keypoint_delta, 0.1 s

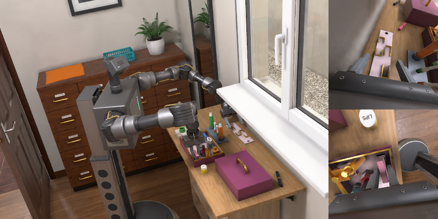R 8 1141 1581, 0 100 0, -97 0 -26, 23. L 277 1144 1841, 24 61 -75, -95 -1 -31, 76. Camera 2047, -7 47 88, 99 15 0

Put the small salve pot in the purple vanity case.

R500494500507499502494499498 L500500500
